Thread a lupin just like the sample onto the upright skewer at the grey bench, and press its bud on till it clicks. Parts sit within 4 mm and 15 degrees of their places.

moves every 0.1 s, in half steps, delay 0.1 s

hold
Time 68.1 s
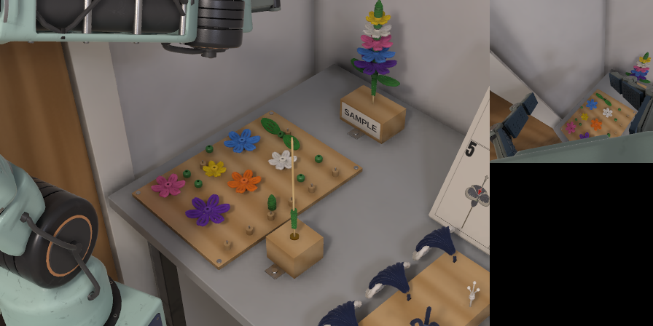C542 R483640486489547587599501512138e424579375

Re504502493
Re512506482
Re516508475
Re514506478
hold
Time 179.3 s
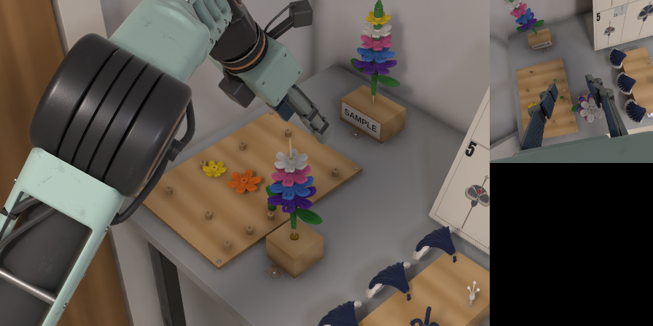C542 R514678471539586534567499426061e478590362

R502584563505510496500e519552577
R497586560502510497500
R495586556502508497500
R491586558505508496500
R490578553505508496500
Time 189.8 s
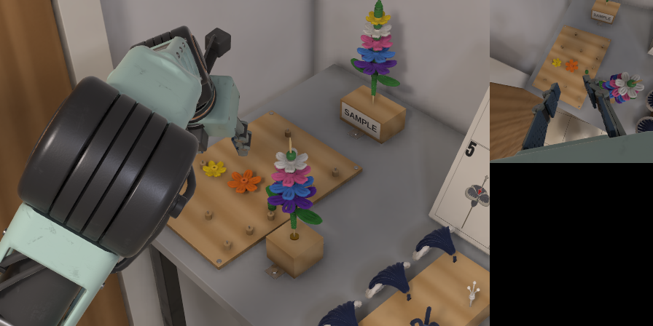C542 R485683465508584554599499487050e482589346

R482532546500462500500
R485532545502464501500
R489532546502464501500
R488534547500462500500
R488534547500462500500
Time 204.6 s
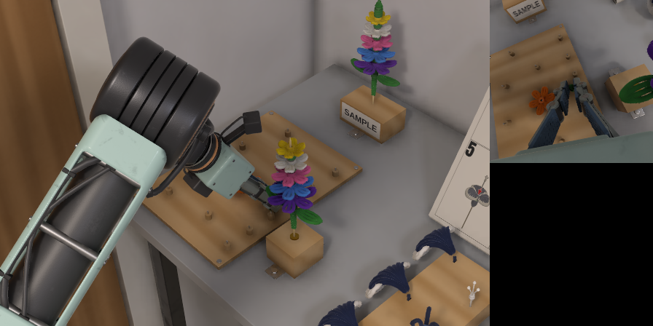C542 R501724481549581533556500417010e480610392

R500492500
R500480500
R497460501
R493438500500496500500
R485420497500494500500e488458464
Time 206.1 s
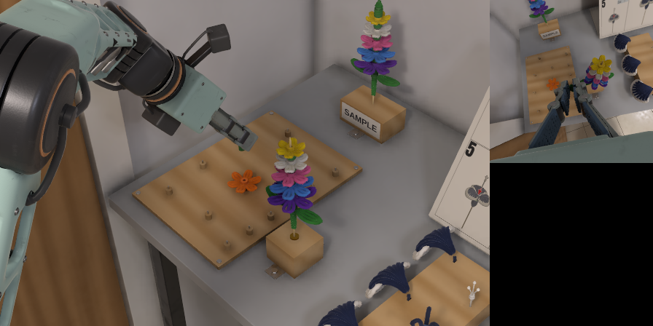C542 R493675461543581540569499427009e459579354

R547460454e468486453
R538474470498498499500e485494471
R529484481e495498482
R519490489500498500500e498498489
Re498500496
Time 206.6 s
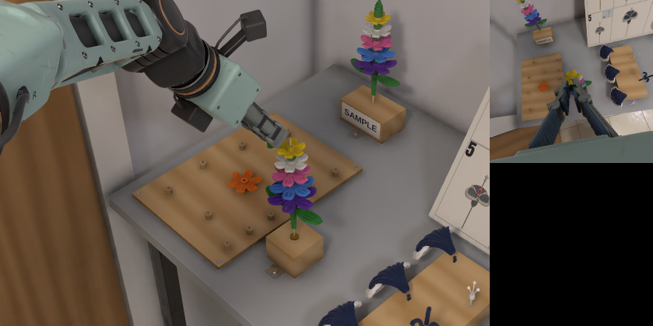C542 R503665450541581542572499431009e452575342

hold
hold
hold
R502502501
R504502505
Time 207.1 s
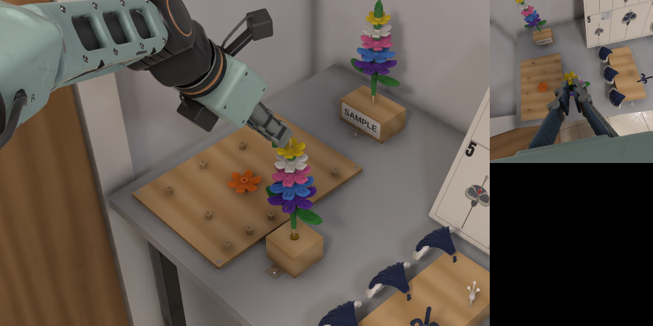C542 R504665450540581542573500431009e452575342

R506502506
R505500508
R506500509
R506500509
R506500509
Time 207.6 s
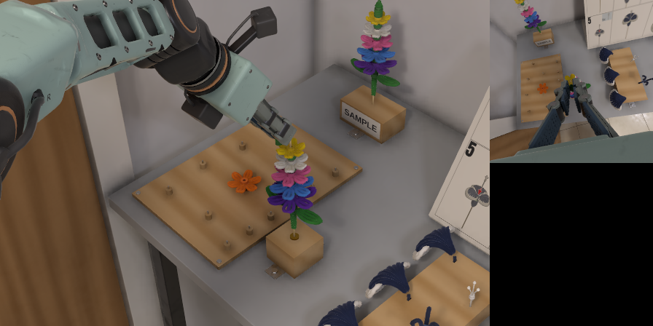C542 R505665451540581542573499431009e455576343

R505500508
R505500508
R506500509
R506500509
R506500509
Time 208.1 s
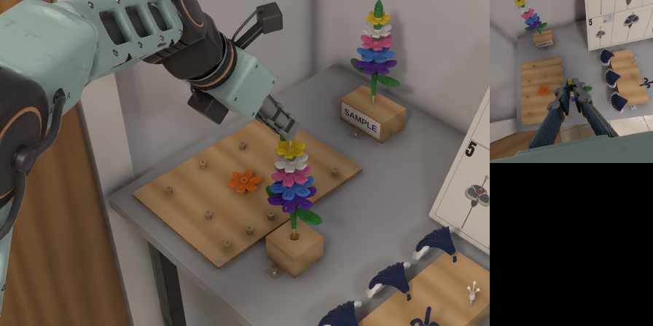C542 R507665453540581542572500431009e458577344

R505500508
R505502508
R506502506
R502504504
R500506500
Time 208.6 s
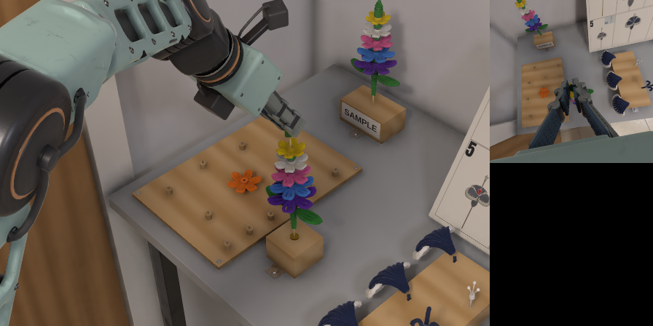C542 R509666456540581542572500431009e461579346

R498508499
R500508500
R500510500
R500508500
hold
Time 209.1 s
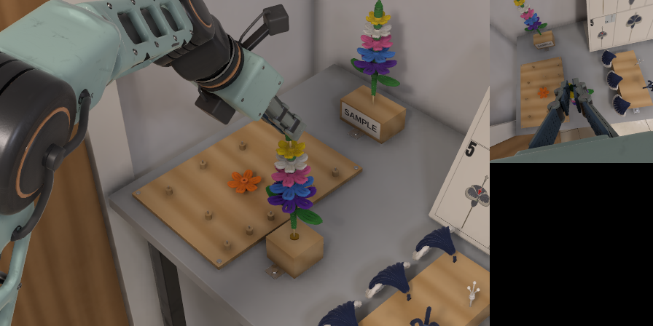C542 R509668456540581542572499431009e462579346

hold
R500502500
R500504500
R500506500
R500508500
R500510500
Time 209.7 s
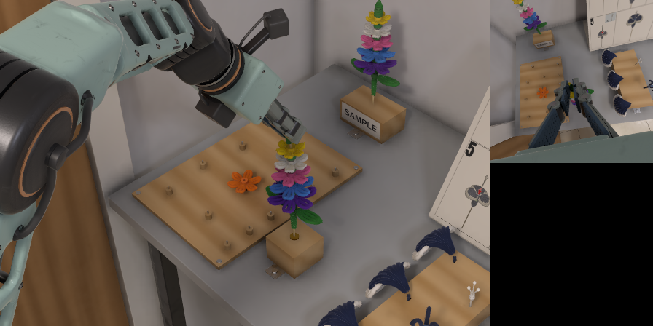C542 R509669456540581542572499431009e462579347

R500508500
R500508500
R500510500
R501514498
R501518498
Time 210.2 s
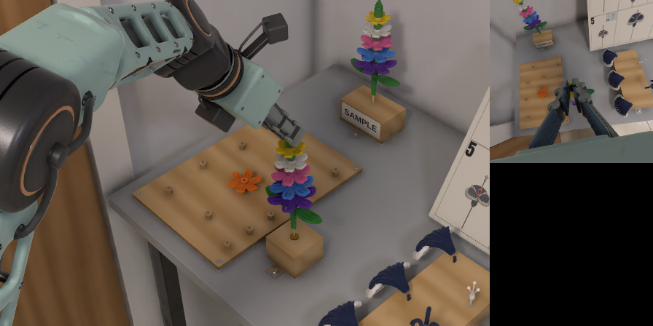C542 R508670456541581543573500431009e462579347

R501520498
R502500501
hold
R502500501500500500500
hold
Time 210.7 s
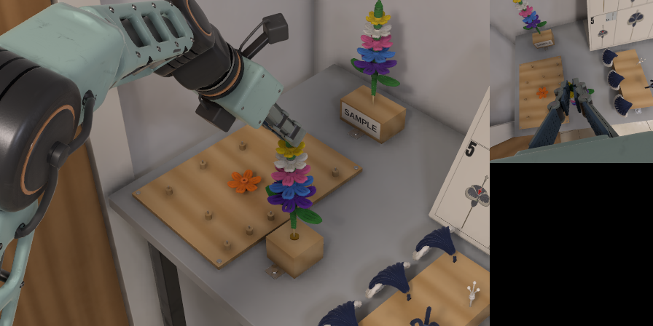C542 R509670456541581542572499431009e462579347

R500500500
hold
R500500500499500502500
hold
hold
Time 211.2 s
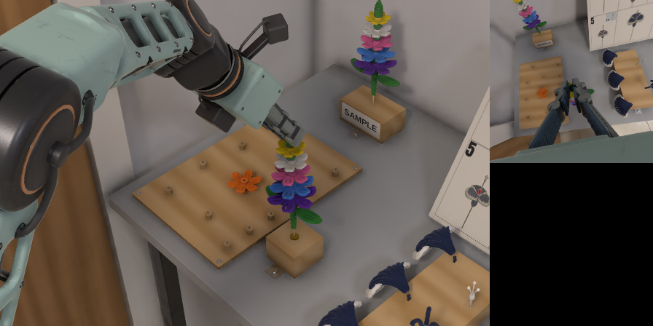C542 R509670456541581542573499431009e462579347

hold
hold
R501500498
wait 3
R498500499500500500519
hold
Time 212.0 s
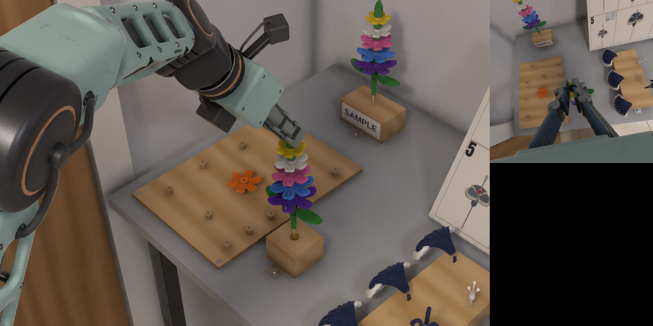C542 R509670456541581542573499431009e462579347

R500500500
hold
hold
hold
hold
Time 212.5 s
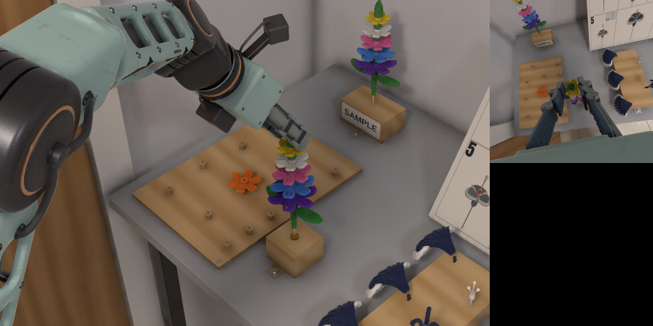C542 R509670456541581542573499431028e462579347

hold
R492488490500500500517
R483476482
R479470477
R480472480
R481472481
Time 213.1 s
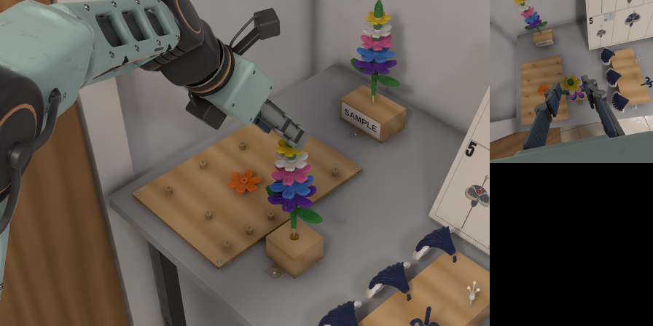C542 R506666452541581542573500431045e456577344

R481472481
R483474479
R481476481e479496477
R481478481e516502465
R483474479
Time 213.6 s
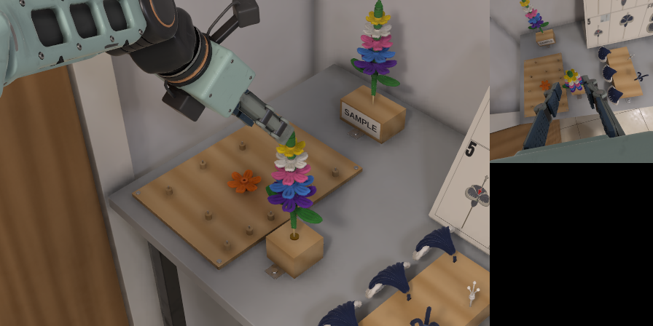C542 R500659447541581542573499431045e444574339

R483476482
R487480487
R493488493
hold
hold
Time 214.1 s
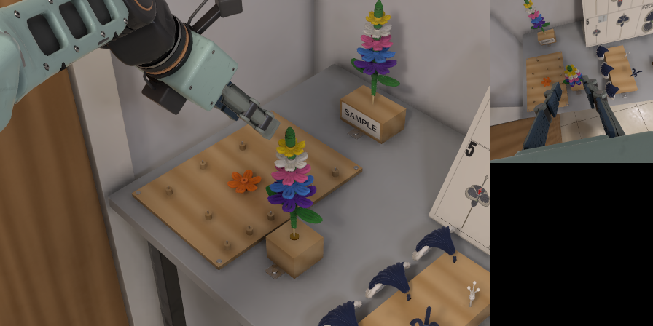C542 R497653443541581542573500431045e450575330

hold
hold
hold
hold
hold
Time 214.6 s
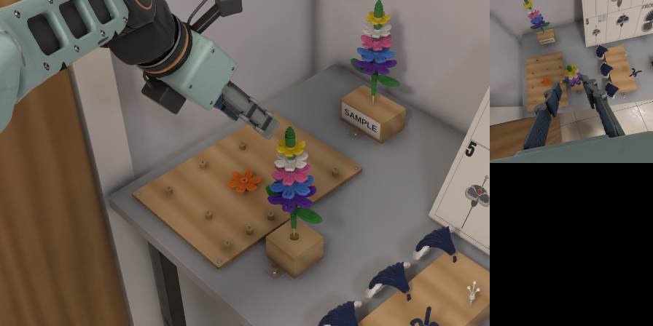C542 R497653443540581542573500431045e450575330

hold
hold
hold
hold
hold
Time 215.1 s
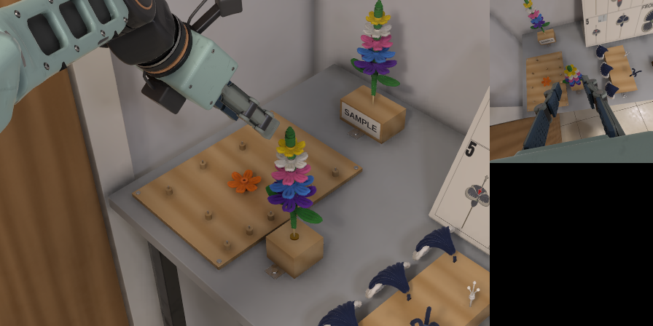C542 R497653443540581542573500431045e450575330

done
